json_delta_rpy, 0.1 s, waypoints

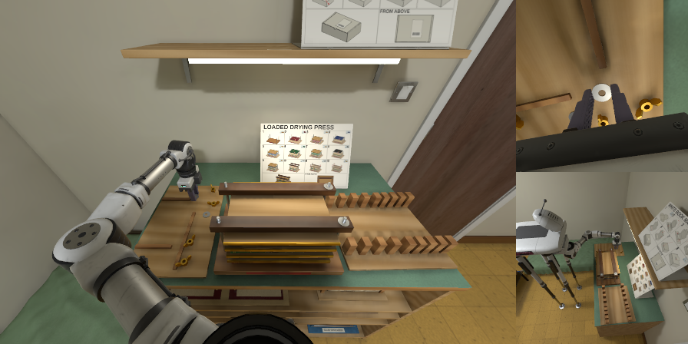R 790 269 52, -1 0 -100, 100 -3 -1, 27. Base. Head 0 39. Camera 256 0 610, 78 0 -63, 0 -100 0

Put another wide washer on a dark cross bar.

{"arm": {"position": {"x": -8.5, "y": 0.1, "z": 93.4}, "rotation": {"roll": -0.2, "pitch": -0.2, "yaw": 0.4}, "grip": 0.19}, "base": {"forward": 0.4, "left": 0.1, "turn_left": 0.0}, "head": {"pan": 0.6, "tilt": 0.2}}
